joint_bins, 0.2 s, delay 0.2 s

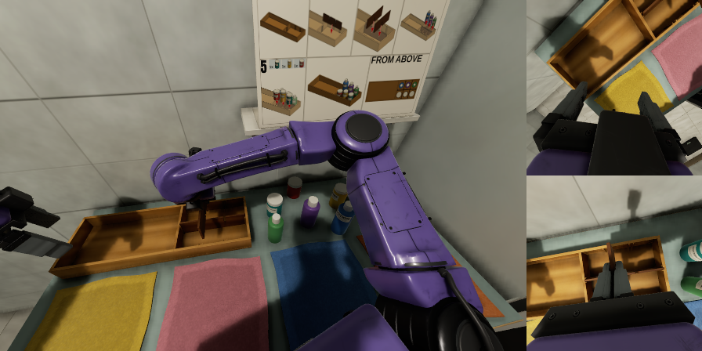R joints 118 19 74 102 -65 -99 -53, 522 -24 945, 48 -13 -87, -26 -97 1, 9. L joints 152 57 41 103 -24 -94 -5, 492 275 1013, 11 -24 -97, -90 -43 0, 94. Torso joints 634. Base. Head -25 42. Camera 126 -35 1357, 67 -31 -67, -42 -91 0

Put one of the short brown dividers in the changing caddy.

124 126 124 127 121 134 129 12 128 128 128 128 128 128 128 255 128 128 128 128 128 128
